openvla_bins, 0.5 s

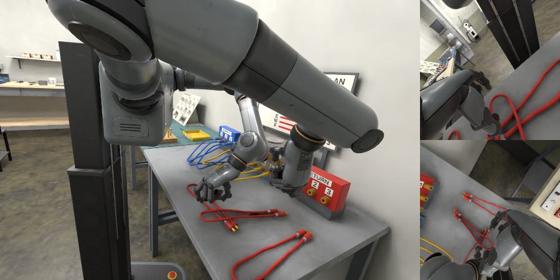R 166 81 523, -35 20 91, 11 98 -18, 30, tips 17 15 108, 27 78 109, 6 44 75, -13 40 67. L 10 198 664, -8 95 30, 92 -4 39, 36, tips 17 -10 114, 27 -82 115, 6 -44 75, -13 -40 66. Base. Camera 1279, 8 -95 -30

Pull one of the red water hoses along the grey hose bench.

128 128 128 128 128 128 78 128 128 128 128 128 128 128 128 128 128 128 128 201 144 150 126 156 137 62 128 122 126 128 134 126 128 128 128 128 128 128 128 128 128
